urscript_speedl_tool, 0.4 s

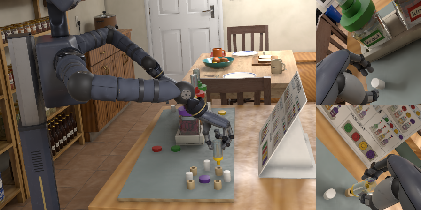R 154 551 1383, 0 100 0, 99 0 11, 23, tips 14 26 124, 24 63 126, 6 64 125, -10 40 61, -21 40 55. L 26 600 2139, 0 100 0, -100 0 1, 36, tips 15 -21 124, 24 -72 125, 6 -72 125, -10 -40 66, -21 -39 60. Base. Camera 669, -2 28 96, 100 8 0

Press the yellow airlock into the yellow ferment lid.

speedl(in_tool([0.160, 0.063, -0.181, 0.00, 0.00, 0.00]), a=5) # right
rq_move(232) # right
set_thumb([0.003, 0.006, -0.005]) # right
set_index([-0.002, -0.005, -0.005]) # right
set_middle([0.001, -0.003, -0.003]) # right
set_ring([0.000, 0.003, -0.009]) # right
set_little([-0.002, 0.002, -0.007]) # right
speedl(in_tool([0.000, 0.000, 0.000, 0.00, 0.00, 0.00]), a=5) # left
rq_move(159) # left
set_thumb([0.000, 0.000, 0.000]) # left
set_index([0.000, 0.000, 0.000]) # left
set_middle([0.000, 0.000, 0.000]) # left
set_ring([0.000, 0.000, 0.000]) # left
set_little([0.000, 0.000, 0.000]) # left
set_base([0.000, 0.000, 0.000])
